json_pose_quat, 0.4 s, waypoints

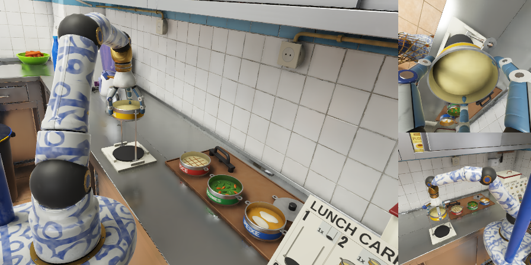R 389 432 226, 10 0 -99, 99 -1 10, 118, tips 0 -69 147, 57 32 148, -59 33 148. Base. Camera -12 -524 600, 57 71 -41, 80 -59 10
{"arm": {"position": [0.389, 0.432, 0.226], "rotation": [0.036, 0.709, 0.703, 0.037], "gripper": 0.118, "thumb": [0.000, -0.069, 0.147], "index": [0.057, 0.032, 0.148], "middle": [-0.059, 0.033, 0.148]}, "base": [0.000, 0.000, 0.000]}

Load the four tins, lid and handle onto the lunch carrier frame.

{"arm": {"position": [0.388, 0.431, 0.208], "rotation": [0.036, 0.712, 0.700, 0.037], "gripper": 0.103, "thumb": [-0.001, -0.047, 0.148], "index": [0.031, 0.014, 0.147], "middle": [-0.029, 0.014, 0.147]}, "base": [0.000, 0.000, 0.001]}
